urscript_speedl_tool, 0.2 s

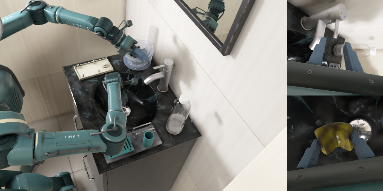R -23 971 765, 14 94 33, 54 21 -82, 63. L 71 738 801, 82 55 -19, 30 -68 -67, 36. Base. Camera 1758, 7 78 63, 100 -9 0

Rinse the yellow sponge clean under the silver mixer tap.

speedl(in_tool([0.005, 0.080, -0.071, -0.44, 0.34, -0.39]), a=5) # right
rq_move(111) # right
speedl(in_tool([0.000, 0.001, 0.096, -0.01, 0.02, -0.01]), a=5) # left
rq_move(172) # left
set_base([0.000, 0.000, 0.00])
